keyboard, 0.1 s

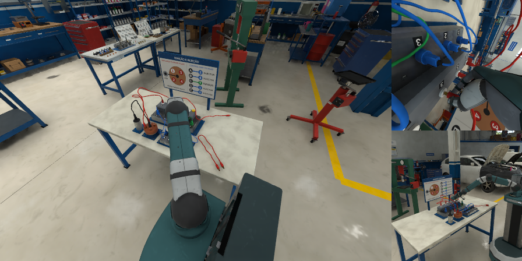R -138 680 940, 46 52 72, -87 13 47, 2, tips 16 35 124, 18 59 126, 7 45 62. Base. Head -61 46. Camera 1626, 0 72 69, 100 0 0

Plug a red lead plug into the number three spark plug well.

> f1 x2
